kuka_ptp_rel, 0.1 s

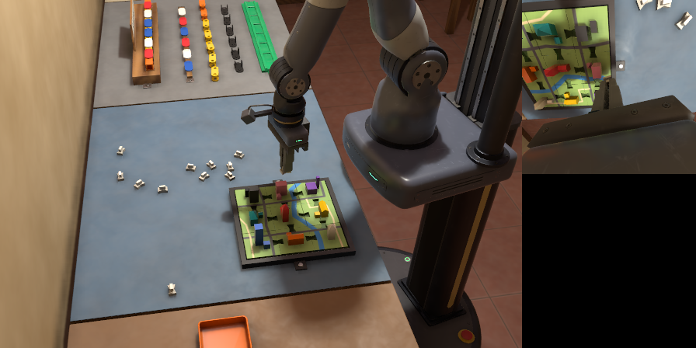R joints 5 31 125 0 24 -6, 334 -24 929, 1 0 -100, 2 -100 0, 5. Torso joints 589. Base. Camera 753 916 1768, -27 -71 -64, -93 36 -1

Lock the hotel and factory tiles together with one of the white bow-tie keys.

PTP_REL {A1 -2.28, A2 0.30, A3 0.73, A4 -0.46, A5 -0.92, A6 6.56}
GRIP(0.0)
